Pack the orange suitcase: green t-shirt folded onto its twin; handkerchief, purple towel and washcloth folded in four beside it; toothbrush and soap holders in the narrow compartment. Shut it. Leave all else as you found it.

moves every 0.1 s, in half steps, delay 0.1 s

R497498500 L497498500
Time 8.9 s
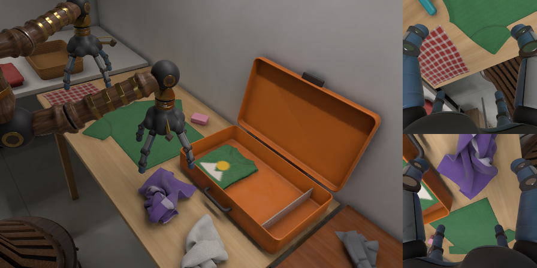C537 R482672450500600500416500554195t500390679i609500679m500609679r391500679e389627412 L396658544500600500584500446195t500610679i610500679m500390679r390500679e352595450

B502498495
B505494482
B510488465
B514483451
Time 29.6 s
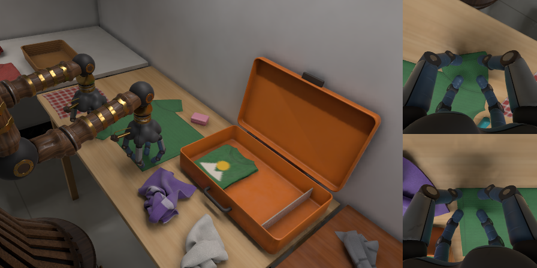C537 R461703473500600500510500599050t500465679i535500679m500535679r465500679e396635392 L402703517500600499405500469050t500535679i534500679m500466679r466500679e335625438

L497506500
R499500499 L497500500500498500500
hold
hold
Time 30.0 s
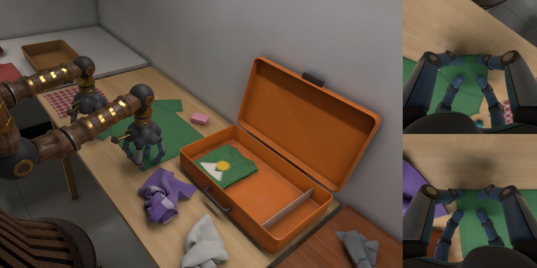C537 R462705473500600500510500599050t500465679i535500679m500535679r465500679e395635392 L402705517500600500408500461050t500535679i534500679m500466679r466500679e336624436

L499500501
R499500501 L499502501
R499502501 L499504499
R497502500 L499504499
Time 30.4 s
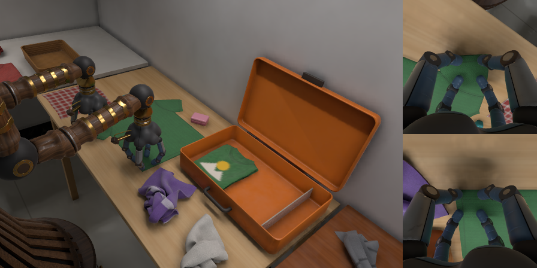C537 R462705473500600500510500599050t500465679i535500679m500535679r465500679e395635392 L402706517500600500408500461050t500535679i534500679m500466679r466500679e336625437

L497504500
R499502499 L497504500
hold
R497502500
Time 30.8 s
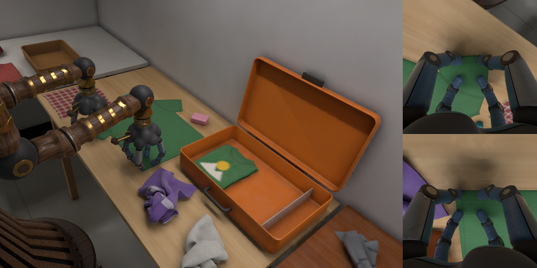C537 R462706473500600500510500599050t500465679i535500679m500535679r465500679e395635392 L402706517500600500408500461050t500535679i534500679m500466679r466500679e336625437

L499504499
R497502500
Lr499500500
R499502499 Li501500500
Rt500503500i498500500m500498500r502500500 Lt500497500i498500500m500502500r502500500
R499504499t500504498i495500498m500495498r505500498 Lt500496499i494500498m500506498r505500498
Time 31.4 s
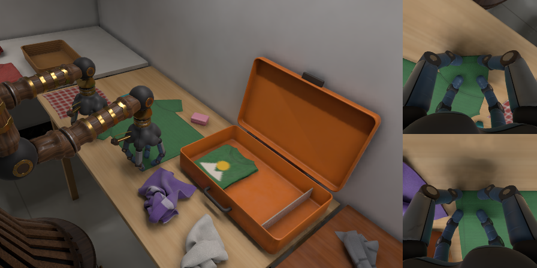C537 R462706473501600500510500599049t500465679i535500679m500534679r466500679e395635392 L402706517500600500408500461049t500535679i534500679m500466679r465500679e336625437

Rt500511496i485500494m500485494r515500494 L497504500t500490496i485500494m500515494r515500494
Rt500516492i477500489m500477489r523500489 Lt500485493i477500489m500523489r523500489
Rt500512495i482500492m500482492r517500492 Lt500489495i484500492m500517492r517500493
Rt500505498i492500497m500492497r507500497 L499500499t500496499i494500498m500506498r506500498
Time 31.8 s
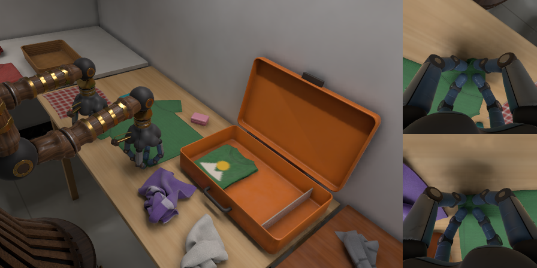C537 R462707473500600500510500599018t500480673i517500671m500517671r483500671e395635392 L402707517500600500408500461018t500521673i517500671m500483671r483500671e336625437

R497500500t500497502i503500503m500504503r496500503 L499502499t500503503i504500504m500496504r496500504
Rt500495503i507500505m500508505r493500505 Lt500505503i507500505m500492505r492500505
R499500501t500495504i508500506m500509506r492500506 L497504500t500504503i507500505m500493505r492500505
R500502500t500496503i508500504m500507504r493500504 Lt500504503i506500504m500494504r494500504
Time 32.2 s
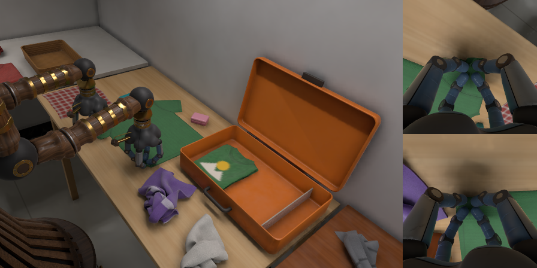C537 R461707473500600500510500599021t500478675i518500673m500518673r482500673e395635392 L402707517500600500408500461021t500522675i518500674m500481674r481500674e336625437

Rt500496503i506500503m500505503r494500503 L499504501t500505503i505500503m500495503r495500503
hold
R497504500i504500502m500504502r496500502 Li504500502r496500502
Ri505500502m500504502r496500502 Li505500502m500495502r495500502
Rt500498502i504500503m500504503r496500503 Lt500503503i504500503m500495503r496500503
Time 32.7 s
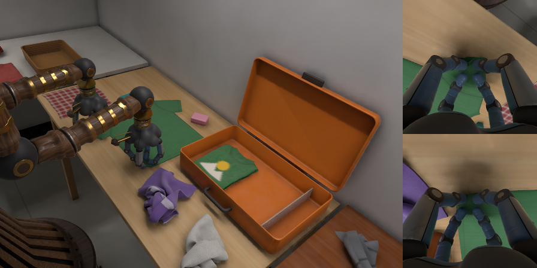C537 R462707473500600500510500599026t500476676i522500676m500522676r477500676e396635393 L402707517500600500408500461024t500523676i521500676m500479676r478500676e336625437

Rt500499501i501500501m500501501r499500501 L497504500t500503502i501500501m500499501r499500501
Rt500505498i491500496m500491496r509500496 Lt500497499i492500497m500508497r508500497
R499504499t500512494i482500491m500482491r517500491 Lt500490495i483500491m500517491r517500491
Rt500514493i480500489m500480489r520500489 L499504499t500489494i482500490m500518490r518500490
Rt500513493i482500489m500482489r518500489 Lt500487493i481500488m500519488r519500488
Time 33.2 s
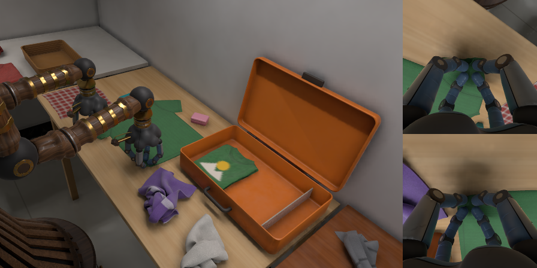C537 R462708473500600500510500599013t500482674i515500673m500515673r485500673e396635393 L402707517500600500408500461014t500519674i515500673m500485673r485500673e336625437

R496500499 Li486500491m499515491r515499491
R496502499t500510495i487501492m501487492r513499493 L497502500i487500493m499514492r514499492
Rt500509496i488501493m501488493r512499494 Lt500492496i488499493m499513492r513499492
R499502499t500508496i489501494m501489494r511499494 L497502500i489499494m499512493r512499493
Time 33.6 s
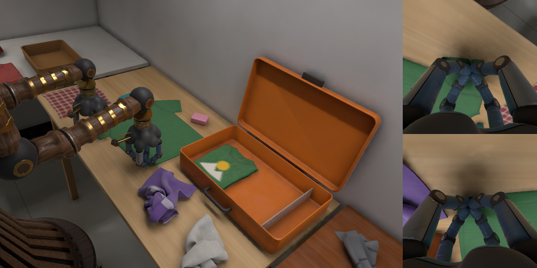C537 R461708473500600500510500599006t500485673i510499671m499511671r489501671e395635392 L402708517500600500408500461007t500515673i509501671m501489672r489501672e336625437

R499504499i490500495m501490495r510499495 L497504500t500494497i491499494m499511494r510499494
Rt500505497i493500496m500492496r507499496 Lt500495498i492499496m499509495r508499496
Rt500507497i490500495m500490495r510499495 Lt500493497i490499494m499512493r511500494
Rt500512493i484500489m500483489r517499489 Lt500489493i484500489m499518488r517500489
Rt500513492i482500488m500482488r518499488 Lt500488493i482500488m499520487r518500488
Rt500514492m500481488r519499488 Lr519500488
Ri482500488 Lt500488493
hold
R497504500t500514491i481500487m500480487 Lt500487492i482499487m499520486
Rr519499487 L499504499
Rt500515491
R499504499 Lr519500487
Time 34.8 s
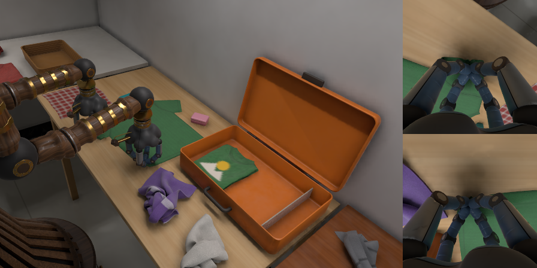C537 R462708473500600500510500599005t500486675i509499673m499510673r489501673e396635392 L402708517500600500408500461005t500514674i509501672m501489673r490500672e336625437

Rr520499487
hold
hold
Rm500480486
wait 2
R497498500 L500494500
R499492499 L501482501
R500486500 L501470504
R500478500i481501487 L504462507500502500500
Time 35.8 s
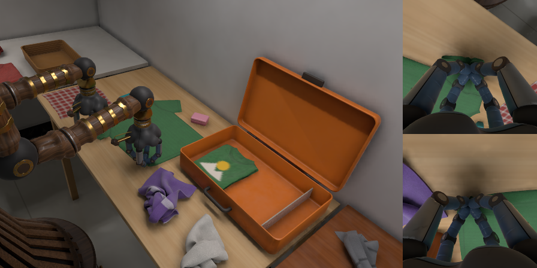C537 R462707473500600500510500599005t500486675i509499672m500510673r489501673e395635392 L402706517500600500408500461005t500514674i509501672m501489673r490500672e336625437

R501476501 L508460508500506500500
R504478504 L511460511500510500500e504506518
R507480507 L514462511500510500500
R510482510 L516466513500510500500
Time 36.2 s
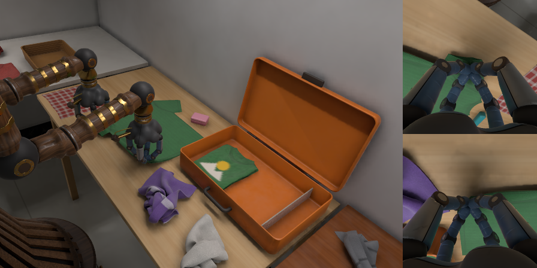C537 R462702474500600500510500599004t500486675i509499672m500510673r489502673e396635393 L404697519500600500406500465005t500514674i509501672m501489673r490500672e336626440

R508486508 L513472513500508500500
R506492506 L508480508500506500500
R503496503 L504490504
hold
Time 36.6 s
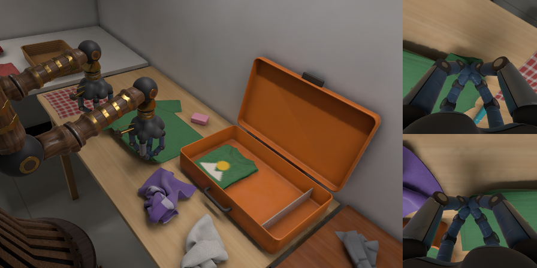C537 R465699476500600500510500599004t500486675i509499672m500510673r489502673e398635395 L407691522499600500404500471005t500514674i509501672m501489673r490500673e337628445

hold
hold
Rm500480486
hold
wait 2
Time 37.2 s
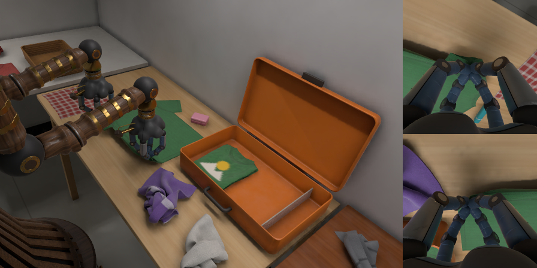C537 R465699476500600500510500599004t500486675i509499672m500510673r489502673e398635395 L408691522500600500404500471005t500514674i509501672m501489673r490500673e337628446

hold
hold
hold
Rt500515490
hold
hold
hold
hold
hold
hold
hold
hold
Ri481501487
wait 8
Le484508518
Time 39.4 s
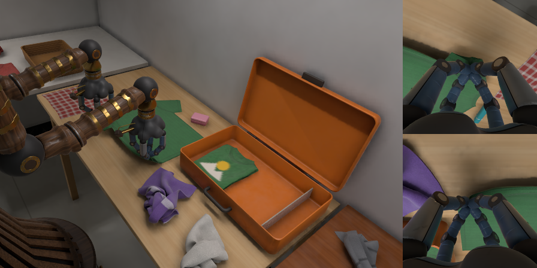C537 R465699476500600500510500599004t500486675i509499672m500510673r489502673e398635395 L408691522500600500404500471005t500514674i509501672m501489673r490500673e337628446

Le475514531
Le473514533
Le477512531
Le477512531
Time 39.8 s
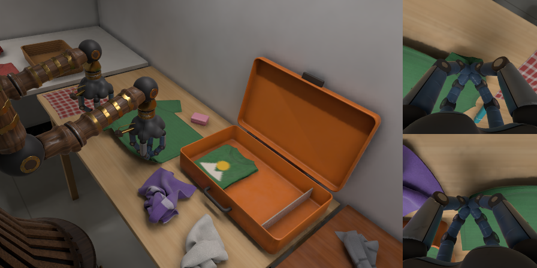C537 R465699476500600500510500599004t500486675i509499672m500510673r489502673e398635395 L408691522500600501404500471005t500514674i509501672m501489673r490500673e332630450

R499498499 Le479512530
Le482510530
R500498500 L500496503499502499500
R503496503 L504494504499504499500
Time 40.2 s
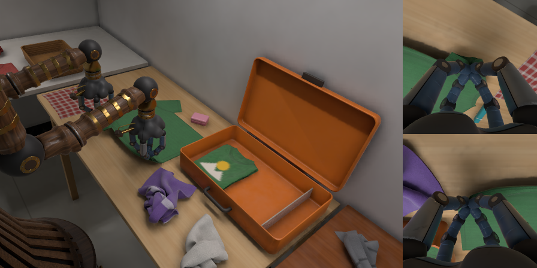C537 R465699476500600500510500599004t500486675i509499672m500510673r489502673e398635395 L408691522500600501404500471005t500514674i509501672m501489673r490500673e328632456

R506494506 L508490508500508500500
R508492508 L513486513500510500500
R510492510 L517486514499512499500
R514492511 L520484517499516499500
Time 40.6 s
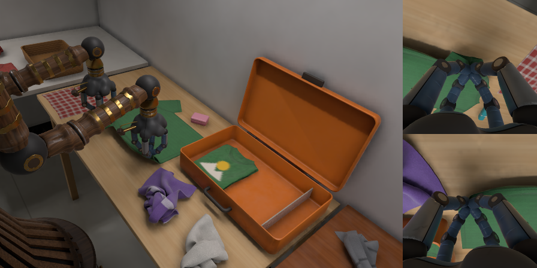C537 R467698477500600500510500599004t500486675i509499672m500510673r489502673e400635397 L411688524500600500403500478005t500514674i509501672m501489673r490501673e327633462

R516494513499500501500 L523484520500518500500i482499487
R514496511497500503500 L525486523500520500500
R514498511496500504500 L527490524499520499500
R516500513496502507500 L527494524499520499500
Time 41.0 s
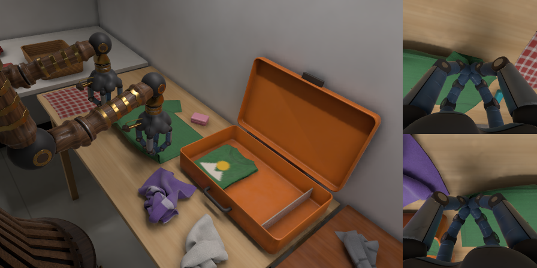C537 R470697480499600499510502599004t500486675i509499672m500510673r489502673e404634400 L417685529499600501400499492005t500514674i509501672m500489673r490501673e326635479

R516500513496502507500 L528498525499520499500
R514500511494500506500 L531500525499520499500
R513500510494500506500 L533502527499520499500
R513500510496500507500 L534502528497520497500
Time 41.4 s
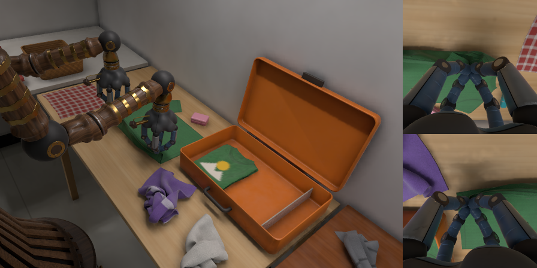C537 R474698483493600494511506599004t500486675i509499672m500510673r489502673e410632406 L423686535499600501400499507005t500514674i509501672m500489673r490501673e326633501

R513500510496500507500 L534504528497520497500
R511502508496500507500 L535506527500520497500
R510502507494500506500 L535508527500518497500
R511500508494500506500m500480486 L533508524499518499500
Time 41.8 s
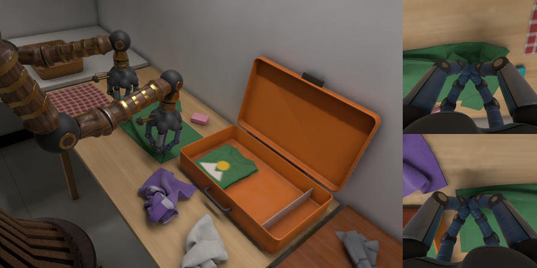C537 R476699485488599491511511599004t500486675i509499672m500510673r489502673e416629412 L431687541499600500403499523005t500513674i509501672m500489673r490501673e330629517

R510502507496500507500 L528508523496518501500
R510504507496500507500 L527512521493516504500
R508504506494500506500 L527514521490516507500
R508504506494500506500 L527516521489514508500
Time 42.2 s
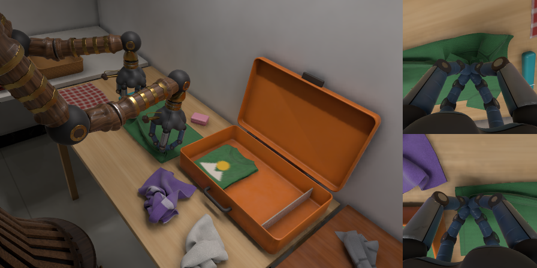C537 R479699487483598486510516598004t500486675i509499673m500510673r489502673e421626417 L438690546495600496406497535004t500513674i508501672m500489673r490501673e337623528

R508504506496500507500 L525518523490514507500
R507506504496500507500 L524520518490514507500
R507504504494500506500 L521520516490514507500
R506504503496500504500 L518522516492512506500
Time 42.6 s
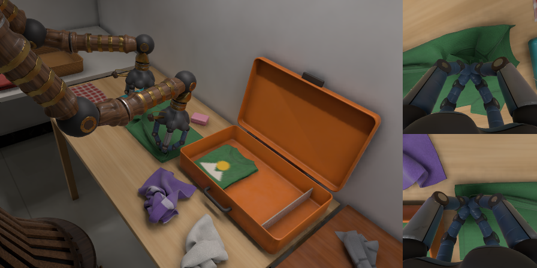C537 R480701488477596482509520598004t500486675i509499673m500510673r489502673e426623422 L444695551487599489411493546004t500513674i508500672m500489673r490501673e349615536

R504504504497500506500 L517520514492510506500
R503504503 L514516511493510504500
R504502501497500503500r521498486 L510512507497508503500
L506510503497506503500
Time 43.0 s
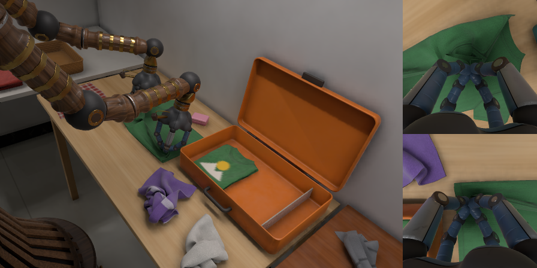C537 R482702489474594480508523597004t500486675i509499673m500510673r489502673e430620426 L447700554481597484416492553004t500513674i508500672m500489673r490501673e361608540

R500500500 L503504503
R499500499500500500500 L500500500
hold
hold
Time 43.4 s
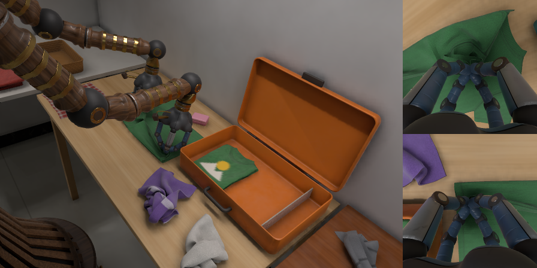C537 R482703489473594478508524597004t500486675i509499673m500510673r489501673e431619427 L448701555480597484417492555004t500513674i508500672m500489673r490501673e365605540

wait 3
L499498496
hold
hold
L499498499
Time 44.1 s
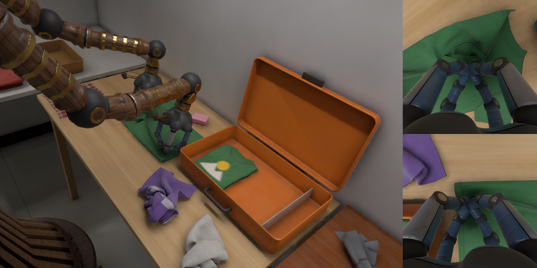C537 R482703489473594479508524597004t500486675i509498673m501510673r489501674e431619427 L448701554480597484417492555004t500513674i508500672m500489673r490501673e365606540

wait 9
R499498499
hold
hold
hold
hold
hold
hold
hold
hold
R496500496 L490502499
R494502494 L484506499
R493504493 L483506497
R493502493 L483506497
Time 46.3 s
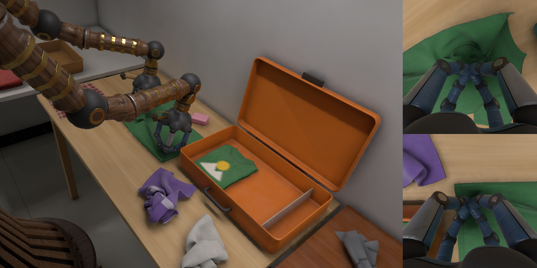C537 R481703489473594479508524597004t500486675i509499673m501510673r489501674e431619427 L446702554480597484417492555004t500513674i508500672m500489673r490501673e363606540

hold
R497500497 L496500499
hold
hold
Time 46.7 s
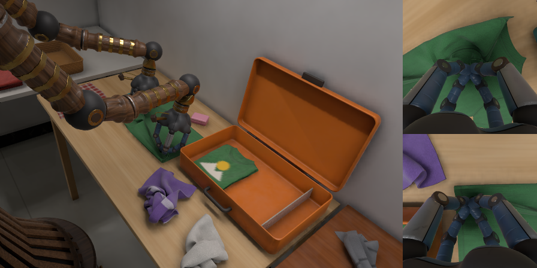C537 R480704488473594479508524597004t500486675i509499673m501510673r489501674e430620426 L445703554480597484417492555004t500513674i508500672m500489673r490501673e361608539

Rr520499486 Li483500488m500520487r519499487
Rt500507495i491501493m499490493r511499492 Lt500496497i492500494m500510493r509499493
Rt500491501i510501502m499509502r492499501 Lt500510503i511500503m500491502r491499502
R499498499t500481504i524501506m500523506r478499505 Lt500520505i525499507m500478506r477499506
Rt500479504i527502507m500524506r475499506 Lt500520505i527499507m501475506r475499507
Rt500487502i518501504m500517504r482499504 Li518499505m501483505r483500505
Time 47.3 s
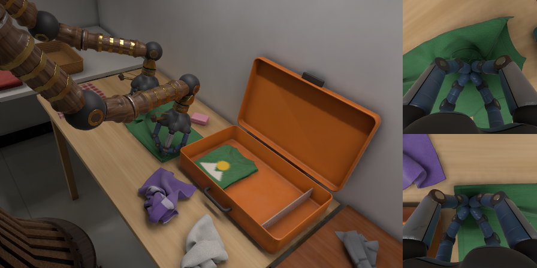C537 R480704488473594479508524597020t500478676i517499674m500518675r482500675e430620426 L445703554480597484417492555021t500522676i517501674m499482675r482500674e361608539

Rr493500501 Lm500493502
Lm500498500
Lr499500500
hold
hold
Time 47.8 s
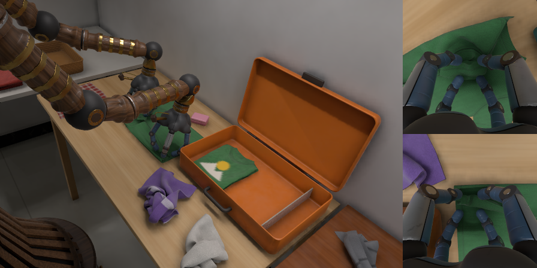C537 R480704488473594479508524597050t500465678i535500678m500534679r465500679e430620426 L445703554480597484417492555050t500535679i535500679m500466679r466500679e361608539

hold
R499488499 L500488500
R500478500 L501478501e506488511
R503468503 L503470503
R503462503 L504464504
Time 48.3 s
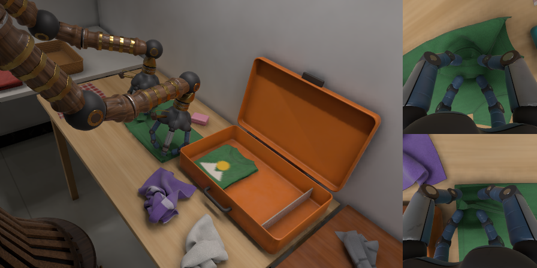C537 R481701489473594479508524597050t500465678i535500678m500535679r465500679e430620426 L445700555480597484417492555050t500535679i535500679m500465679r466500679e361607540

R506458506503500497500 L504458504501498499500
R508456508506500494500 L507456504504494496500
R511456511508500489500 L508456506507492493500
R511458514511500486500 L508458506510490490500
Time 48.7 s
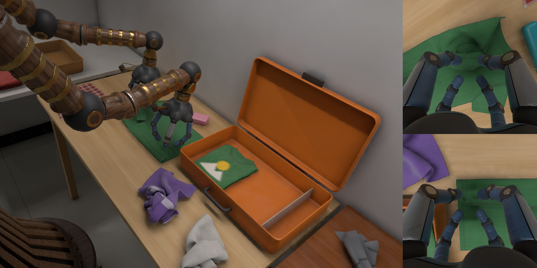C537 R483691491477596482509521597050t500465678i535500678m500535679r465500679e430620425 L447691556483598486415493552050t500535679i535500679m500465679r465500679e359607542

R514460517511500486500 L508460506510488490500
R518462521511500486500 L510462507510488490500
R521466524511500486500 L513466507510488490500
R523470525511500486500 L511470506510490490500
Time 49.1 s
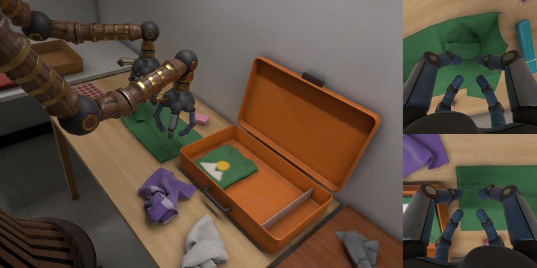C537 R487683496488599491511511599050t500465678i535500678m500535679r465500679e427622423 L450683558492599492410496544050t500535679i535500679m500465679r465500679e354609542

R521474524511500486500 L510474507508492492500
R520480523510500487500 L508478506507492493500
R514486517508500492500 L507484504507492496500
R511490514506500494500 L504490501504496496500
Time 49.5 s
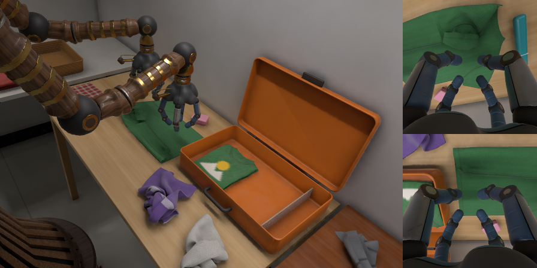C537 R492678502498600498511502599050t500465678i535500678m500535679r465500679e427622423 L453678561499600498407499538050t500535679i535500679m500465679r465500679e351611542

R506494506 L501496499503498497500
R500498500501500499500 L500498497
hold
hold
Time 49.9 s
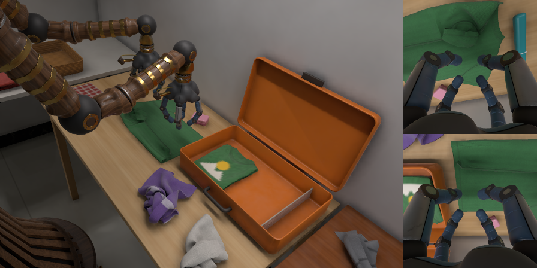C537 R493677503500600500511500599050t500465678i535500678m500535679r465500679e427622424 L454677561500600500407500536050t500535679i535500679m500465679r465500679e351611541

L499498499
R499498499
R504496501t500504500i496500500m500495500r504500500 L506496503500502500500t500495500i494500500m500504500r505500500
R510492504499500499500 L516492510500504500500e521478518
R518488510t500504500m500495500r504500500 L528486517500508500500t500495500i494500499m500504500r505500500
